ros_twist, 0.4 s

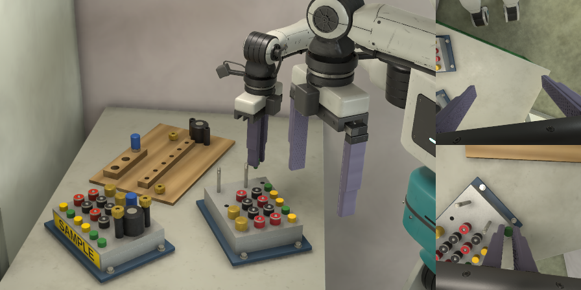R 296 -417 109, 0 -2 -100, -83 -56 1, 16. L 437 57 343, 0 0 -100, 0 100 0, 128. Base. Camera 946 826 894, -36 -80 -47, -91 40 1

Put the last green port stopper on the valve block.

right_twist: {linear: {x: -0.014, y: 0.041, z: -0.045}, angular: {x: 0.00, y: 0.00, z: 0.00}}
right_gripper: {position: 0.008}
left_twist: {linear: {x: 0.000, y: 0.000, z: 0.000}, angular: {x: 0.00, y: 0.00, z: 0.00}}
left_gripper: {position: 0.128}
cmd_vel: {linear: {x: 0.000, y: 0.000}, angular: {z: 0.000}}
